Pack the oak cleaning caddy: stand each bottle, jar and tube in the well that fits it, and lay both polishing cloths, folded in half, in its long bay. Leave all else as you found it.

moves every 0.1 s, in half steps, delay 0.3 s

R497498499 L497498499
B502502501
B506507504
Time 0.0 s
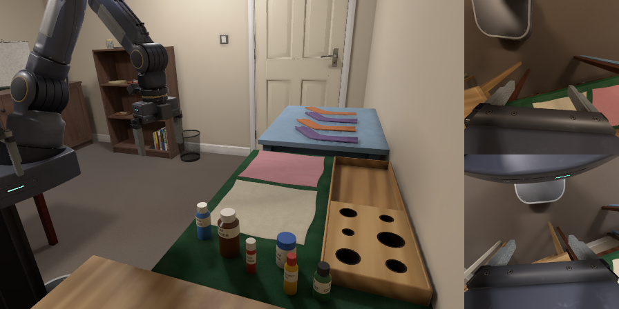C521 R379560375500600500566500575110e323446373 L452565435500600500566500575110e405453467

R500500500 B512514509
B518521513
B524528517
B530534521
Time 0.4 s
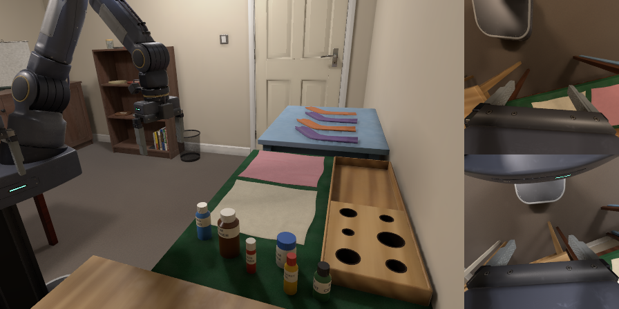C521 R383559376500600500565500576110e327446373 L455565436500600500565500576110e408453468

B534539525
B538545528
B541550530
B544553532
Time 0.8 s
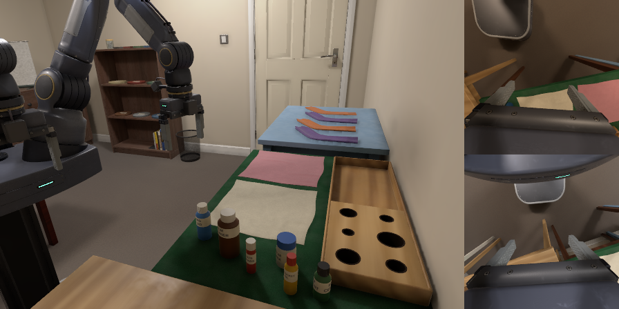C521 R403560382500600500561500579110e348446376 L472565447500600500561500579110e423453476

B546555534
B547556535
B547557535
B546555534
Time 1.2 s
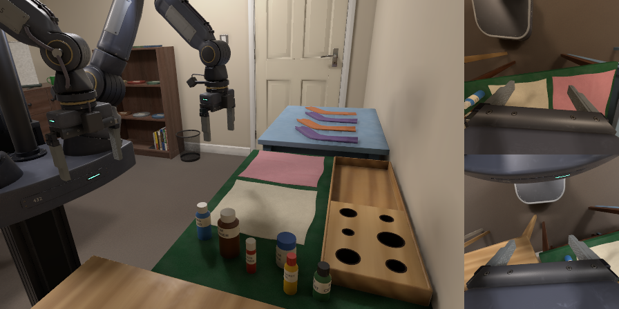C521 R435560395500600500554500584110e379446383 L497565465500600500553500585110e445453489

B546555534
B544552532
B541548529
B536542526
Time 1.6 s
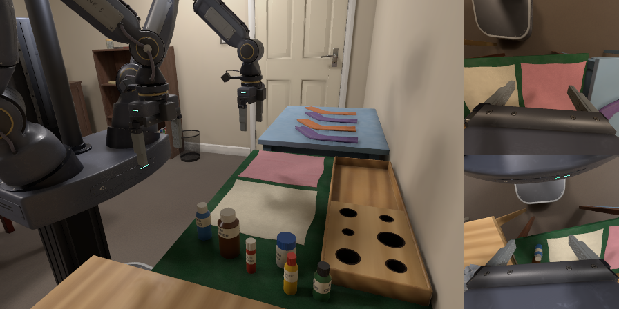C521 R467560411500600500545500589110e413446394 L522565488500600500545500589110e468453507

B531538524
B527533521
B522526516
B517519512
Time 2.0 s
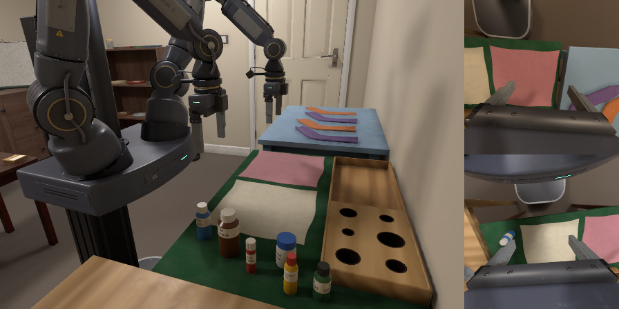C521 R492560427500600500538500593110e439446406 L540565507500600500537500593110e485453522

B511512507
hold
hold
hold
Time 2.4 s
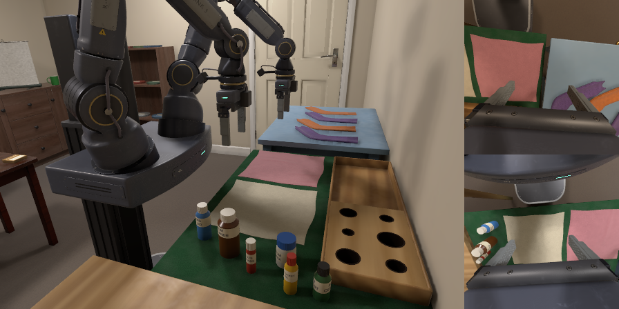C521 R503560435500600500534500594110e451446412 L548565517500600500534500594110e492453530

hold
hold
hold
hold
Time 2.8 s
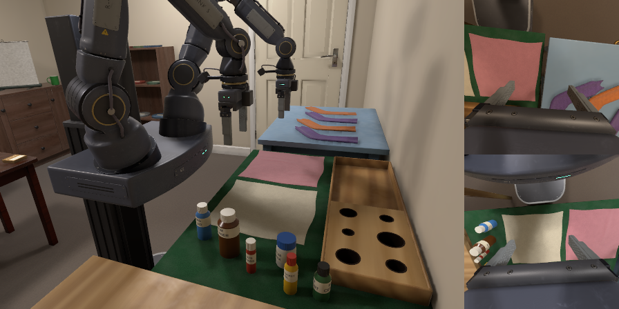C521 R503560435500600500534500594110e451446412 L548565517500600500534500594110e493453530

hold
R503504483499502498460 L498502497500506500460
R510512464498504497460 L499506496500512500460
R518522437499508496460 L498512494500522500460
R523528417498510494460 L499516491500530500500
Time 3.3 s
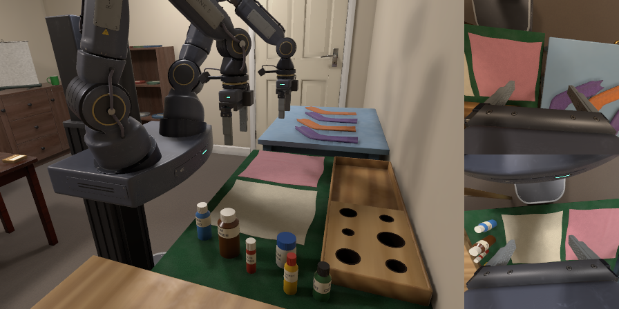C521 R503560434500600500535500594110e452446412 L549566517500600500535500594110e493453530

R529532403497512492500 L499518488500536500460
R531534399496514491500 L499518488500538500460
R531534397496514491500 L498520489500538500460
R531534397494514492500 L499520488501538497460
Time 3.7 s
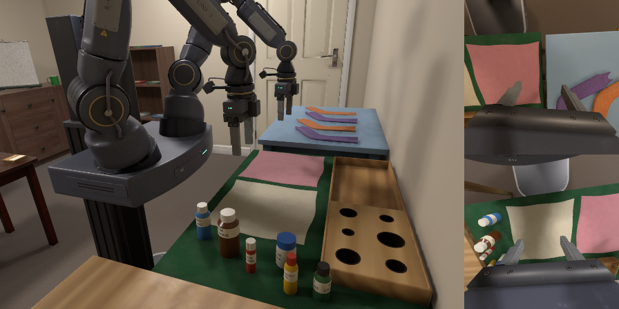C521 R509566418504600498541500591070e456448408 L549569515499600500553500585070e496454530

R531534397494514492500 L499520488499538498469
R530536395494514492500 L498520489500538500500
R533534395494512492500 L499520491500536500500
R531534397494512492500 L499520488500538500500
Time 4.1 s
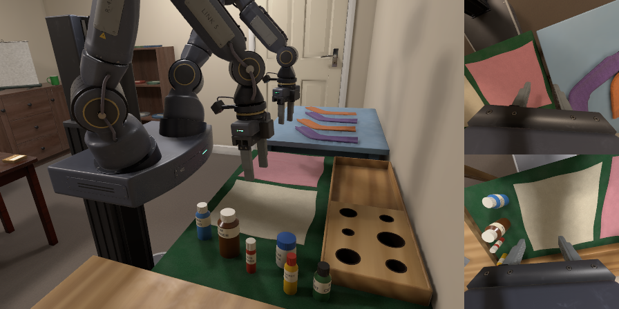C521 R516573397509599494550500587065e464451402 L549574513500600500574500567031e500456530

R531532399494514492500 L499520488500538500500
R528530409494512492500 L499520488500538500500
R521522430496508493500 L499522491500538500500
R513514455498506497500 L500520490499538498500
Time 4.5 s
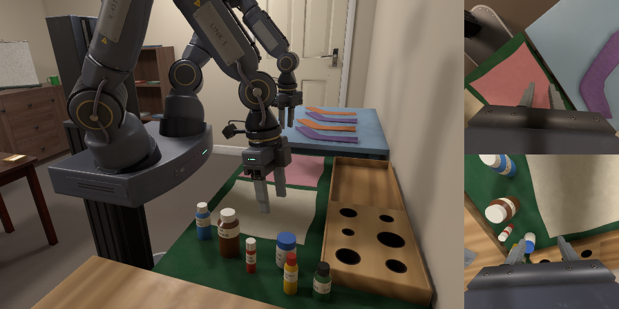C521 R523581376514599490558500582065e472457393 L549578511500600500590500544028e504459530

R505504479499504498500 L500520490499538498500
R500500493 L498520489500536500500
L498520489502538499500
R499500498 L500520490502538499500
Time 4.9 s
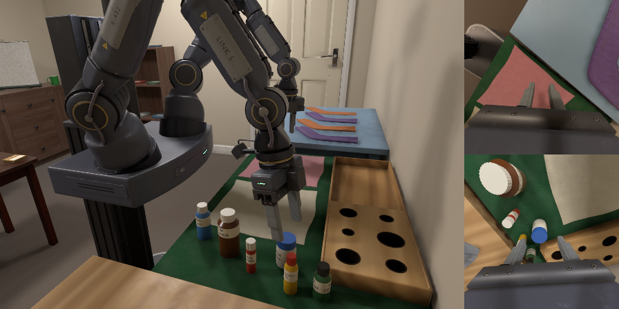C521 R526584365516598487562500579065e476461388 L550583509500600500598500518028e507462531

L500520490500538500500
L500520490500538500500
R498498501 L500520490499536498500
L499518491499532498500
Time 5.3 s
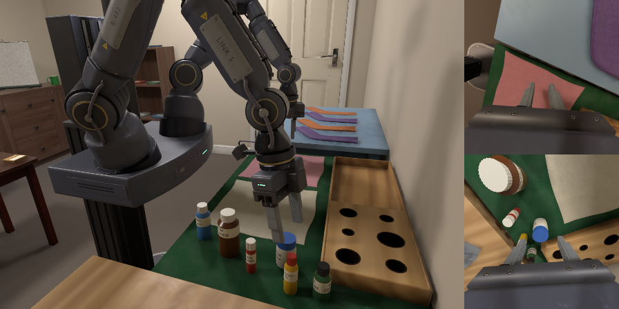C521 R526584364516598487562500579065e476462388 L550587507500600500600500491028e512465531

L498512494500524500500
L497508495500516500500
L499502498500508500500
hold
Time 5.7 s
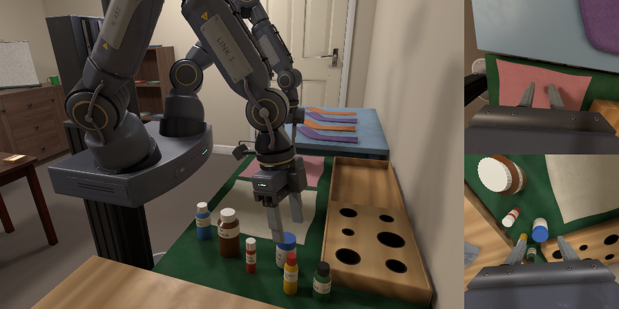C521 R526584365516598487562500579065e476461388 L550591505500600500595500468028e515468531

L499498498
hold
hold
hold
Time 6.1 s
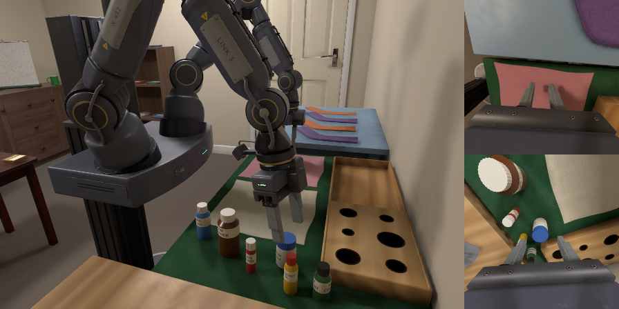C521 R526584365516598487562500579065e476461388 L550592505500600500594500465028e515468531

hold
hold
R497498499 L496498501
hold
R496498501
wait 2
R498508497
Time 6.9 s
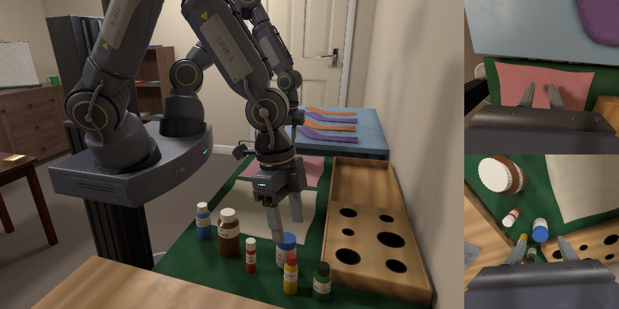C521 R526584365516598487562500579065e476461388 L550592505500600500594500465028e515468531

R497522495
R498538497
R498546497
R499538498
